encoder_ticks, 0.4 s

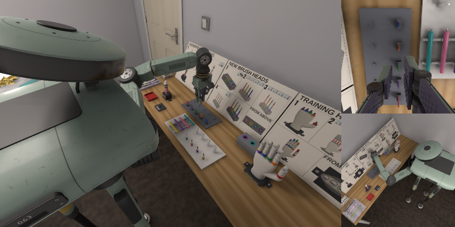R joints -74 105 76 104 72 99 63, 667 153 146, 0 0 -100, -99 12 0, 16. Torso joints 603. Base. Camera 123 -382 723, 40 63 -67, 81 -58 -7
1208,3240,2912,3235,2865,3179,2766,16,603,0,0,2048

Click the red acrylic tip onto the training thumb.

1159,3199,2954,3138,2933,3174,2928,16,603,0,0,2048
